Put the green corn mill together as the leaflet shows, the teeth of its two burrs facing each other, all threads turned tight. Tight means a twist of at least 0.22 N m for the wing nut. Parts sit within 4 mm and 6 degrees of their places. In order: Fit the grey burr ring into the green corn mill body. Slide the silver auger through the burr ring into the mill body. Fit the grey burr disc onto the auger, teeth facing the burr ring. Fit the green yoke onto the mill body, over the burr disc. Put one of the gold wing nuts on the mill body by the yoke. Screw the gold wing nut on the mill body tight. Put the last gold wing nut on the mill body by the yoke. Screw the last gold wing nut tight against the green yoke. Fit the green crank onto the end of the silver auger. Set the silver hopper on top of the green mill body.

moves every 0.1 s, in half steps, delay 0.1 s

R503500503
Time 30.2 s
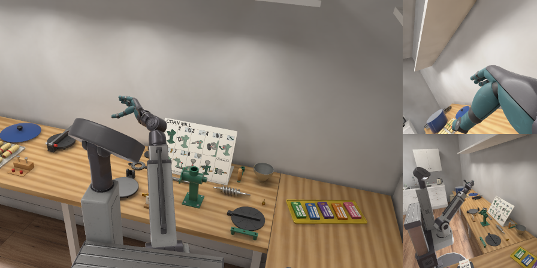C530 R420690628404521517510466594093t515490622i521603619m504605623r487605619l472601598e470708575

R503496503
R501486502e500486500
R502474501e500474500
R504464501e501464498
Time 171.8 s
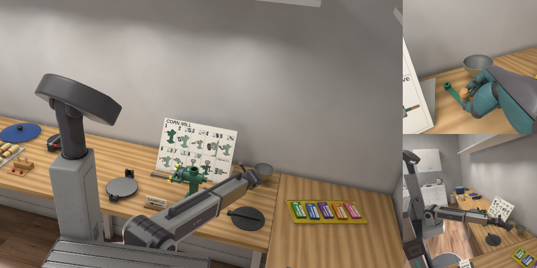C530 R581802649461577551580500561014t514531622i523563623m506558621r492529564l483532556e566762584

R523498454500468500500
R521500454500468500500
R520500456500468500500
R520498456500466500500
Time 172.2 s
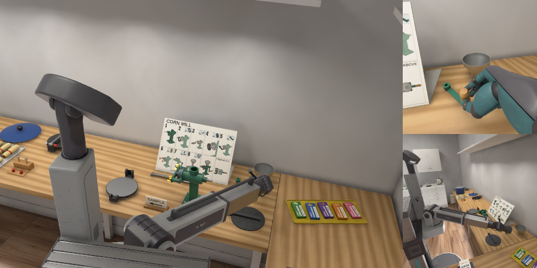C530 R585802638450577540562500578014t513531622i523562623m506558622r492529564l483532556e579762576

R520498456502468501500
R520498458500470500500
R516500463500472500500
R515500469499476502500
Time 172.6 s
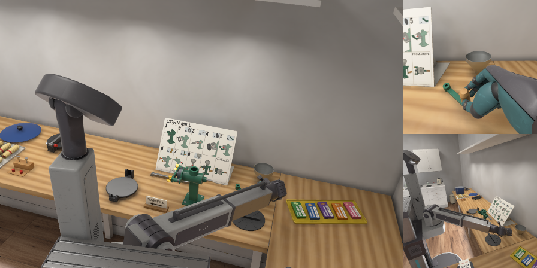C530 R589801628442577527542500591014t513531622i523562623m506558622r492529564l483532556e591762571

R511498474499482502500t505520492
R510498480500486500500
R506500485500488500500
R504500493
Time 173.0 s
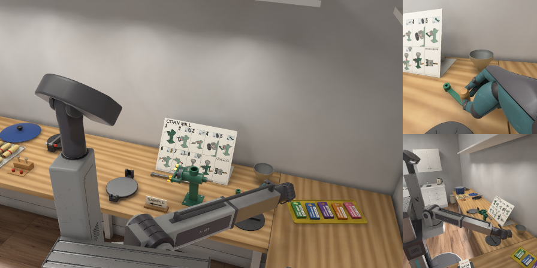C530 R591802622439576519530500595014t514531622i523563623m506558622r492529564l483532556e597762569

hold
hold
R499498502t503516495i499491498m500496499
Rt501505499i500497500m500499500r500500499
R502498501t500499500i500501500m500501500r499500500
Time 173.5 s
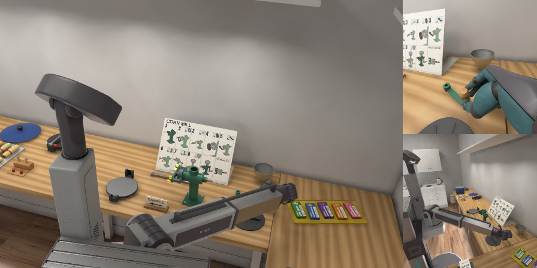C530 R591801621438576518528500596015t514531622i524563623m506558622r492529564l483532556e598762569

R502496501r499500500
Rt500500499i500501500r500500499
R500498500t500499500i500501500m500502500r500500499
R504492499t500497500i500503500m500504500r500500501l500500501
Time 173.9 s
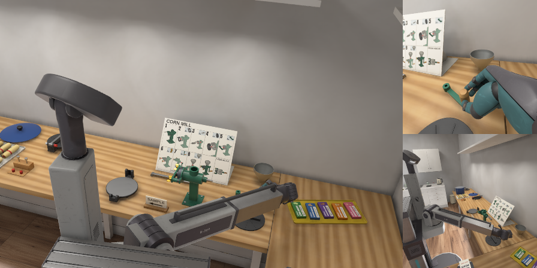C530 R592801621438576518528500596018t514529622i524564623m506559622r492529564l483531556e598762569

R511486499t501494500i500508500m500509501r500500503l500499504
R518480496t501492500i500510500m500512501r500499506l500500508
R518474496t501491500i500509500m500513501r499502509l500500505
R511462499t501490500i500509499m500512500l500501508
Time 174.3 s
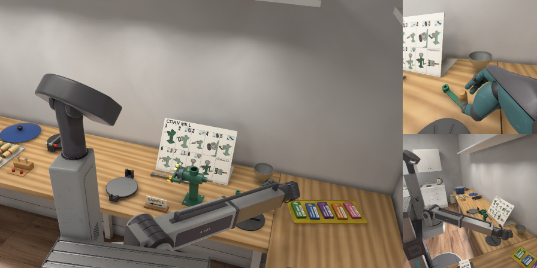C530 R595797620438576518528500596035t514522622i524574623m506570623r492528570l483531562e601758568

R501454502498502499500t500492500i500507499m500509500r500502505l500501505
R493458504493516496500i500505500r500501503l500501502
R485468508485532494500t500498500r500501502l500501502
R475486514481542493500m500501500l500501504
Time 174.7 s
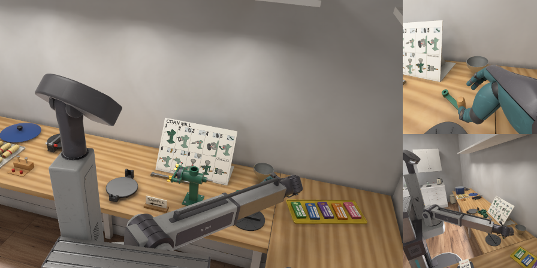C530 R595788620441578521537503593053t515513622i524582623m506581623r492531577l482532567e595748568

R468504518479548492500r500500501
R463512523477550492500l500500502
R462512525478550490500l500500501
R462510527478550490500
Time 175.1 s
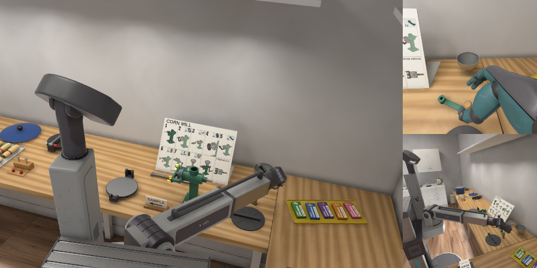C530 R589789625454585527567514573054t515513622i524582623m506582623r491531578l482532570e574743573

R460510526476552489500
R462512527476552489500
R462512527478550490500
R464516526478550490500
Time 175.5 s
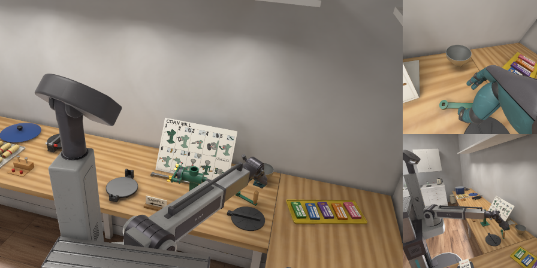C530 R581791630471592526591517538054t515513622i524582623m506582623r491531578l482532570e554741585

R467522524475552491500
R471528523475552491500
R473532524475550491500
R474536520475550491500
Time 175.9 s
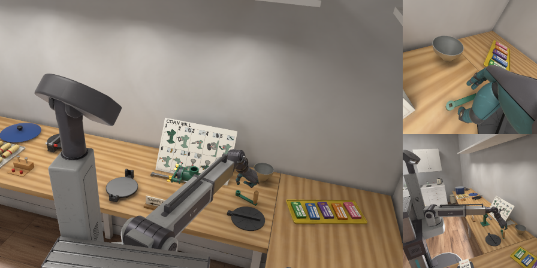C530 R575796635487597519599514498054t515513622i524582623m506582623r491531578l482532570e540744603

R479538517477548492500
R484534514479542492500
R486530513481538493500
R489524510486530496500
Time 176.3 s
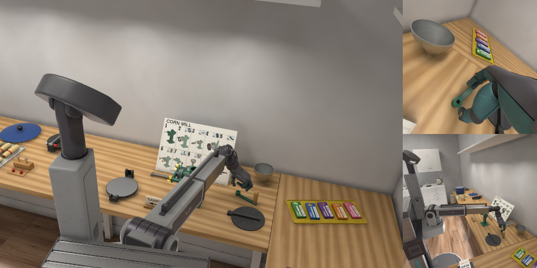C530 R571803638498600506593504463054t515513622i524582623m506582623r491531578l482532570e535752620

R492516506490520497500
R498508501494510498500
hold
hold
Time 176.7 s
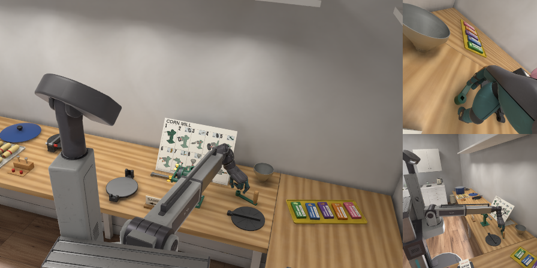C530 R569806638501600501587500450054t515513622i524582623m507582623r491531578l482532570e534754625

hold
R501510502499498502500t500503500m500497500
R503518505499496502500t500504500i500498500m500495500
R503522503500496500500t500504500m500495500
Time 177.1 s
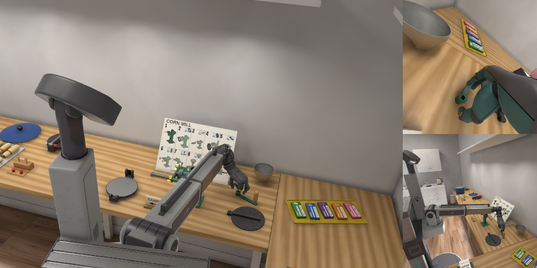C530 R570808639500600500588501452050t515515622i524582623m506579623r491531578l482532570e535756626

R500520500m500495500
R500516500i500498500m500495500
R499510502t500501500m500495500
R500506500t500502500m500495500
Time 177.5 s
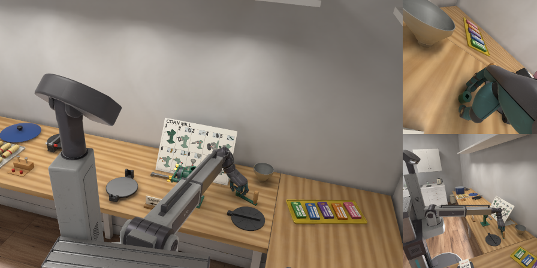C530 R570812639500600500588500452043t515518622i524580623m506573623r491531578l482532570e534759626

R500504500t500503500i500498500m500495500
Rt500503500m500495500
Rt500504500i500498500m500495500
Rt500504500i500497500m500495500
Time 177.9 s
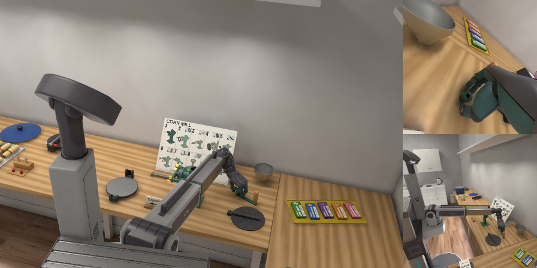C530 R570812639500600500588500453036t515521622i524578623m506566623r491531578l482532570e534759625

Rt500504500i500494500m500495500
Rt500504500i500492500m500495500
Rt500504500i500492500m500495500
Rt500504500i500492500m500501500
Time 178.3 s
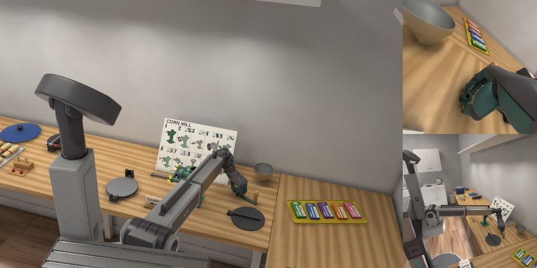C530 R570812639500600500588500453025t515525622i524569623m506561623r491531578l482532570e534759625

Rt499500500i500492500
Ri500493499
Rt500499500i500494499
Rt500503500i500499500m500499500
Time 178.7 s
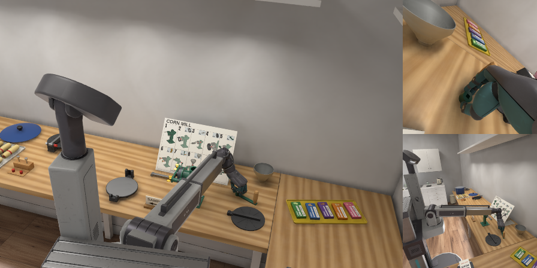C530 R570812639500600500588500453022t515525622i524561623m506563623r491531578l482532570e534759625

Rt501513497i499495499m500494498r500499497l500500499
Rt502523492i498490497m499490496r500499496l501499496
Rt503528489i498486496m499487494r500499496
Rt502519493i498491497m499492496r500499496l502500496
Rt502518494r500499496l502500496
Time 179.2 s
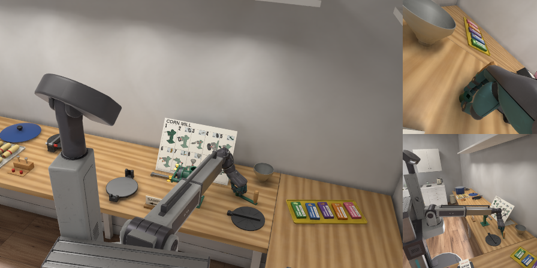C530 R570813639500600500588500453018t515528622i524561622m506561622r492530575l483531566e534759625

Rr500499496l501500496
Rr500499496l501499496
Ri499490498m500492497r500499496l500499496
Rr500499496l500500496
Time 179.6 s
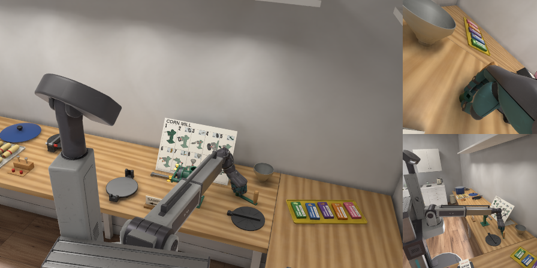C530 R570813639500600501588500453018t515528622i523561622m506561622r492529570l484531561e534759625

Rr500499496
R502498501r500500496
R500484500
R500470500501498504500
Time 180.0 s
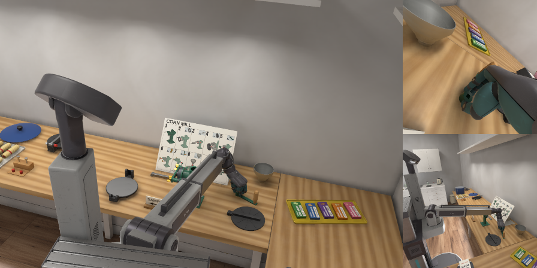C530 R570812639500600500588500452018t515528622i524560622m506561622r492528566l483531557e534758625

R501462498507496514500r500500497
R502456494512494524500
R500446492518492534500t503520493i498489497m500490496
R499438489522490541500t503523492i497488497m500488495
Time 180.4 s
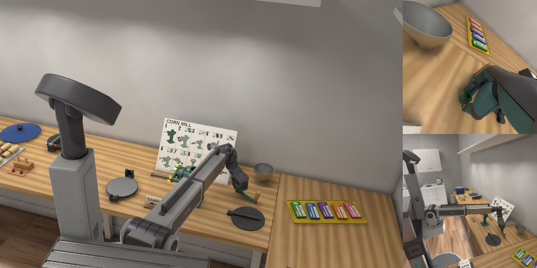C530 R569803638486599507588516456018t514528622i524561622m506562623r492528565l483531557e541746619

R499432487525490546500t504525491i497486496m500486494r500501498
R498432485526490548500
R491434481526488548500t505525490m499486493
R484438475526488550500
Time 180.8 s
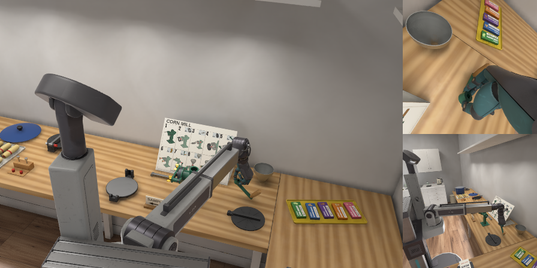C530 R567789636452585523579553469018t513528622i524560622m507562623r492529564l483531557e556731606

R476452467528488551500
R466466456528488551500
R460484450526488550500
R456500449526488550500
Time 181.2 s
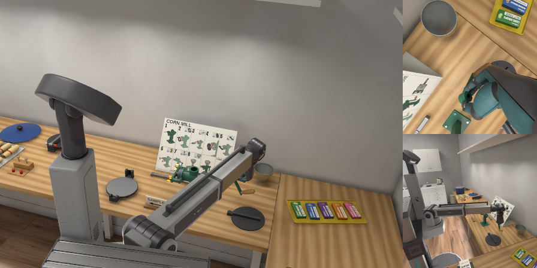C530 R559778628423555532555583490017t514528621i524560622m507561623r492529564l483531557e567731589

R454510448526488550500
R455514451526488548500
R457516461523488544500
R457518476519490536500
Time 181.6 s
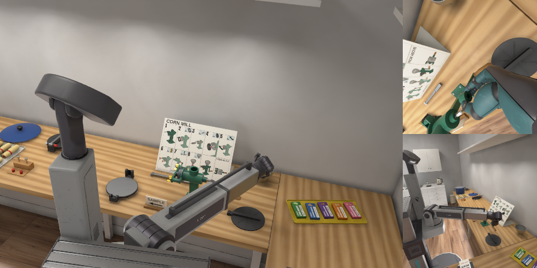C530 R549779617407517532521597512017t514528622i524560622m507561623r492529564l483531557e571746575

R458514493510494523500
R462508504505496512500
R476504506
R491502502499500502500
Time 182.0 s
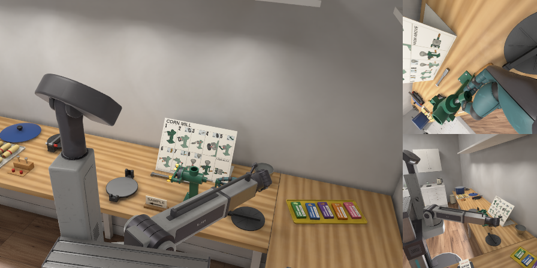C530 R540781615404500528506598521017t514528622i524560622m507561622r492529564l483531557e568752574

hold
hold
R497502503498496493500
R495502505497490487500
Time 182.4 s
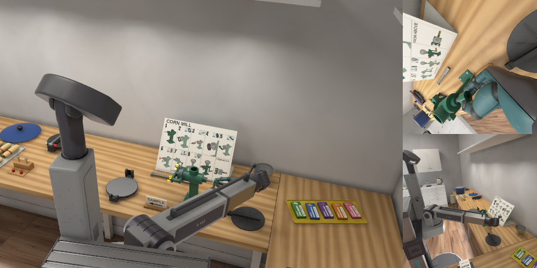C530 R540781615404500528506598520017t514528622i524560622m507561622r492529564l483531557e568752575

R494502507498488485500
R494502507497490487500
R495500503
hold
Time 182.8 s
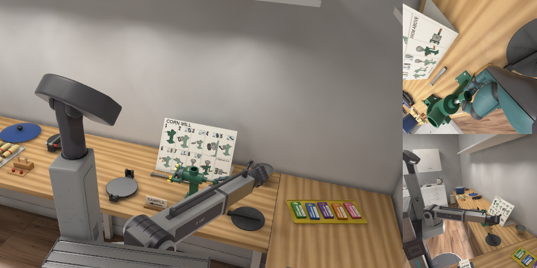C530 R538782616403510520514597519017t514528622i524560622m507561622r492529564l483531557e566749578

hold
hold
R499500502t505525490
R495500503501500498500
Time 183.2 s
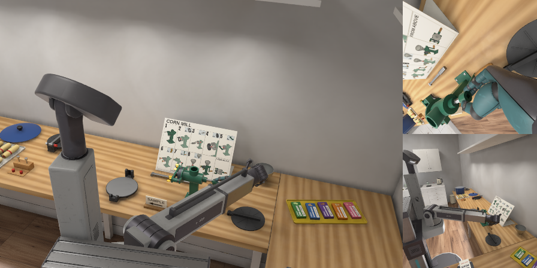C530 R538782616403510521514597519017t515528622i524560622m507561622r492529564l483531557e566749578

R493500504
R491500504
R491500504
R491500504
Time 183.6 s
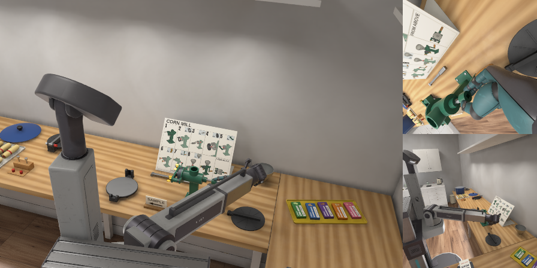C530 R537782616403511521515597519017t516528622i524560622m507561622r492529564l483531557e564749579

R491500504
R491500504
R489500503
R489500503
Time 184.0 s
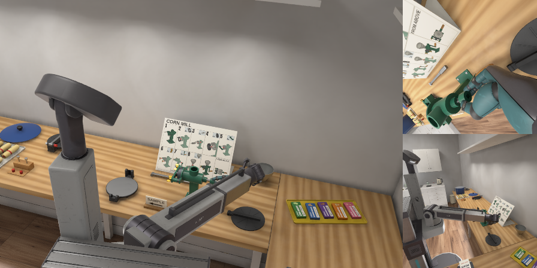C530 R534782617403511521515597519017t516528622i524560622m507561622r492529564l483531557e562749579

R491500504t503525490m499488495
R490500506
R490500506
R491500504
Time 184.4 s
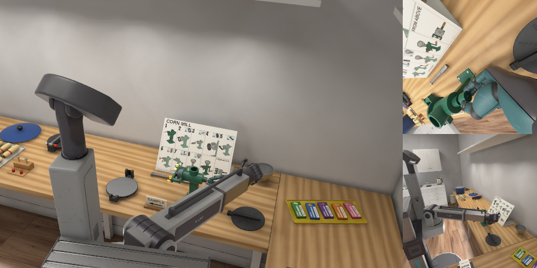C530 R532782618403511520515597519017t515528622i524560622m506560622r492529564l483531557e560749579

R493500502
hold
R498500501
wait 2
R499500502491500502500
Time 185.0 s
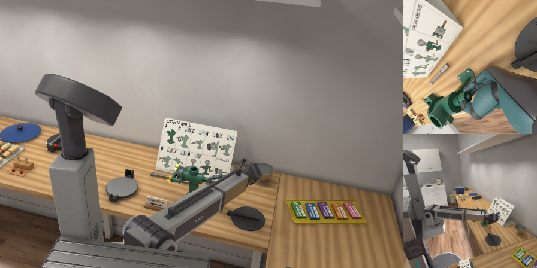C530 R532782618403511521515597519017t515528622i524560622m506560622r492529564l483531557e560749579

R499500502482500506500
R498500501478500506500
R498500501478500506500
R498500501480500507500
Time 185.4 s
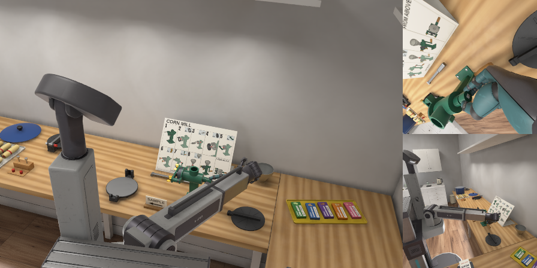C530 R531782618402510520511599506017t514528622i524560622m506561622r492529564l483531557e561748584

R498500499480498505500
R500500500
R500500500496500501500
hold
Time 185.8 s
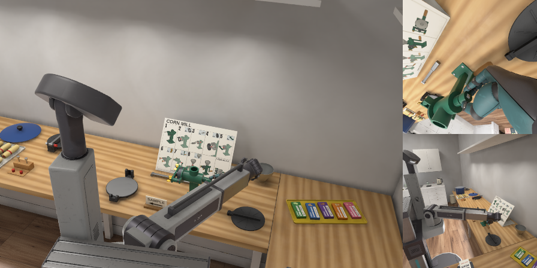C530 R531782618402509518508600495017t514528622i524560622m506561622r492529564l483531557e562748587

hold
Rt504520493i498490497m499491496
R502502501t501507498i499497499m500497499r500500499
Rt500499500i500501500m500501500r500499500l499500500
R502500501r499500500l499500500
R502500499i500501500m500501500r500501500l501500500
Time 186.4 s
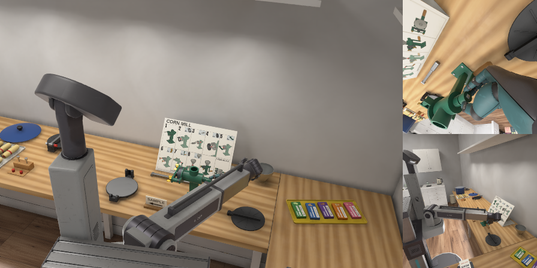C530 R532782618402509518508600495021t513526622i524561623m506562623r492528564l482531557e562748587

R504500499t501500500m500501500r500501500l501500500
R513500499t501498500i499502501m500503500
R523500498t501494500i500508501m500508500r500500503l500500502
R532500503501498496500t501492500i499513500m500510500r499501507l500500508
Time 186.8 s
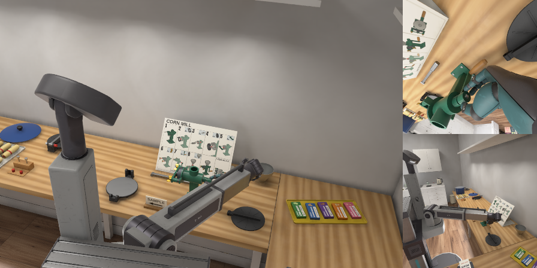C530 R534782617402509518508600495025t514524622i524564623m506564623r492529565l483531556e565748586

R539498510503498490500t501492500i500513500m500512500l500501510
R542498522506494477500t501491500i500512499m500511500l500500505
R540496529509490465500t500490500i500510499m500511500r500501503l500500505
R538494537512484456500t500490500i500510499m500511500r500501503l500501506
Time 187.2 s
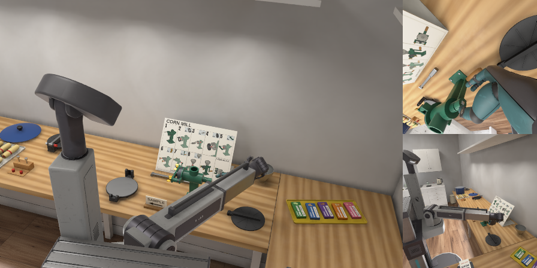C530 R542782620403520515520598499051t515514622i524580624m506579623r492530573l482531564e569743591

R538494543513480450500t500489500i500510499m500511500r500501503
R537496547513476450500t500489500i500510499m500511500r500500502l500501502
R535496549512474449500t500489500i500510498m500511500r500500502l500501502
R531496548510472449500t500489500i500510498m500511500
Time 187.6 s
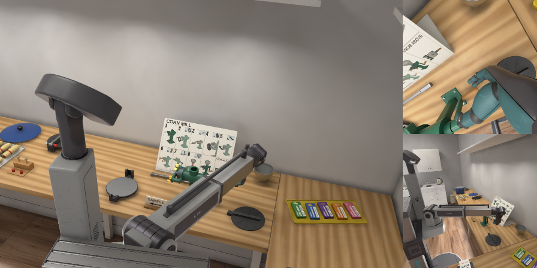C530 R552782629415553503553584514078t515500622i524593622m506593623r492531577l482532569e564733601

R529496547509470451500t500492500i500509497m500510500
R527498547507468452500
R525498546504468453500
R525498544504466453500
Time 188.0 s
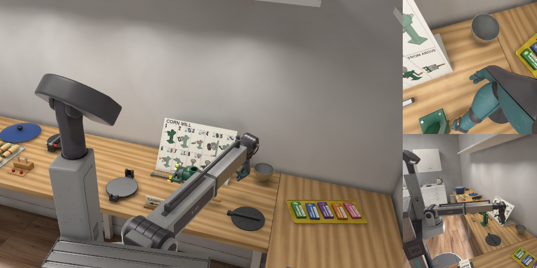C530 R559782638440580490574559533093t515490622i524603619m506604623r492532578l482532570e556728611

R523500544504464453500
R521500545502464455500
R522500543500464454500
R522502541498462454500
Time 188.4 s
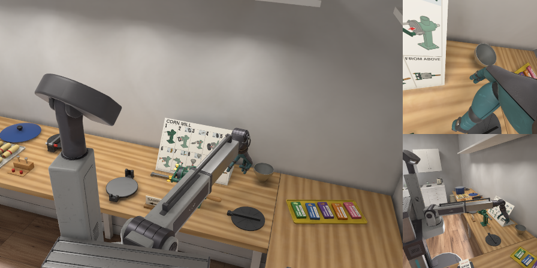C530 R566783647475594479577533554093t515490622i524604619m506605623r492532578l482532570e547728618

R523502539497462456500
R520504541495462457500
R521506539493460457500
R521506537493460457500
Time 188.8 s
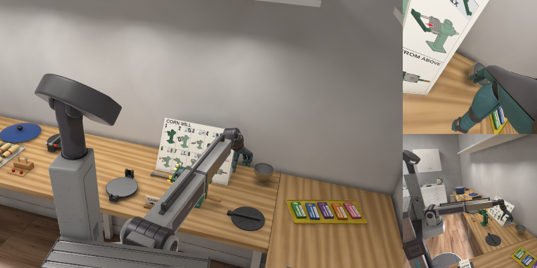C530 R572783655508596474568514572093t515490622i524604619m506605623r492532578l482532570e541731623

R522506535493460457500
R522510533491462458500
R524510533491462458500
R525510531491462458500
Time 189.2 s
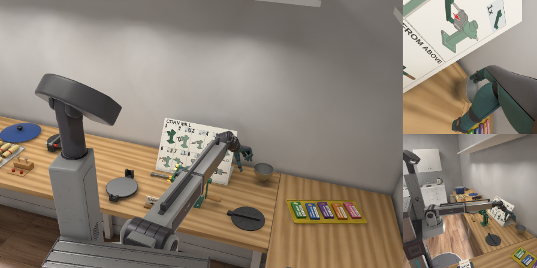C530 R579784663550583476543500590093t515490622i524604619m506605623r492532578l482532570e536741626

R523512529491464458500
R522512525490468462500
R524514519490472468500
R527512514495482480500
